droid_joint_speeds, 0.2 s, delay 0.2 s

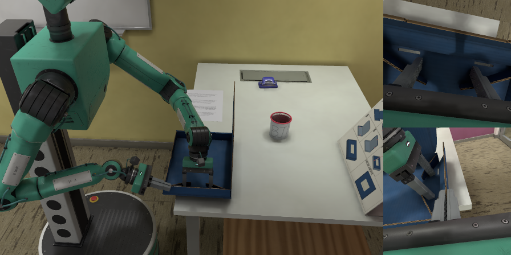R joints -35 9 -18 132 -39 -33 38, 403 -187 69, 94 -1 -35, -1 -100 1, 2. L joints 48 7 -74 85 55 -76 -20, 509 -138 18, -1 -34 -94, -100 1 0, 85. Torso joints 628. Base. Camera 590 -1125 1030, -8 80 -59, 100 8 -2

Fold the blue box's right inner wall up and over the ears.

[0.00, 0.00, 0.00, 0.00, 0.00, 0.00, 0.00, 1.00, 0.00, 0.00, 0.00, 0.00, 0.00, 0.00, 0.00, 0.22, 0.000, 0.000, 0.000, 0.00]
